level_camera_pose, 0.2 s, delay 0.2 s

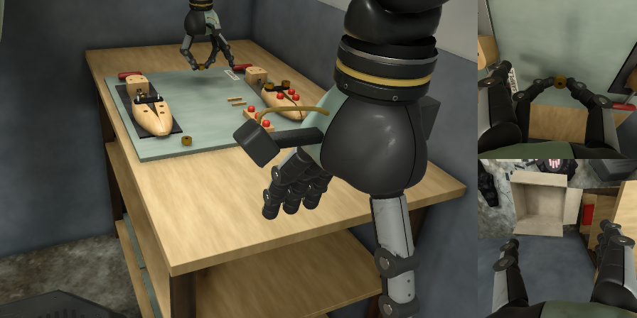R 97 246 258, 0 100 0, -41 0 91, 126, tips 0 -75 145, 23 74 147, 0 74 147, -23 74 147. L -76 390 1112, 3 100 4, -90 5 -43, 16, tips 0 22 145, 23 -78 145, 0 -11 146, -23 -87 141. Base. Camera 467, 3 53 85, 100 -6 0
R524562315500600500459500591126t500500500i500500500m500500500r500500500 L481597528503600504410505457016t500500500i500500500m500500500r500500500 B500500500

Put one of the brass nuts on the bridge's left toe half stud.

L470594506504600503403505475001t500486495m500519491r500508503
